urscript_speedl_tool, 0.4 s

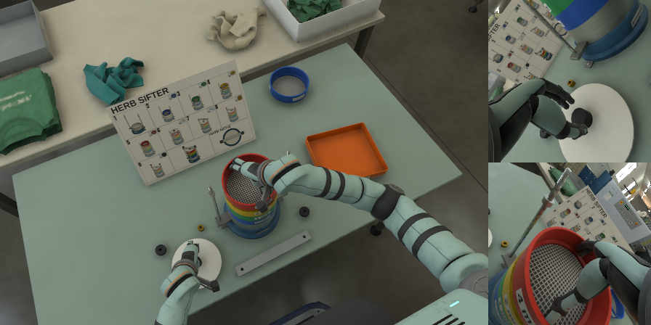R -8 837 374, 0 100 0, -71 0 70, 81, tips 11 -21 95, 18 108 91, 4 103 95. L -173 1011 210, -1 100 0, 10 0 -100, 40, tips 13 -13 105, 17 -65 106, 3 -66 105. Base. Camera 1062, -3 89 46, 100 3 0

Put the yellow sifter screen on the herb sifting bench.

speedl(in_tool([0.001, -0.002, -0.086, 0.00, 0.00, 0.00]), a=5) # right
rq_move(0) # right
set_thumb([0.004, -0.015, -0.017]) # right
set_index([0.000, 0.003, -0.004]) # right
set_middle([-0.001, 0.012, -0.011]) # right
speedl(in_tool([-0.002, -0.001, -0.067, 0.00, -0.02, -0.02]), a=5) # left
rq_move(125) # left
set_thumb([0.000, 0.000, 0.000]) # left
set_index([0.000, 0.000, 0.000]) # left
set_middle([0.002, 0.001, 0.000]) # left
set_base([0.000, 0.000, 0.000])
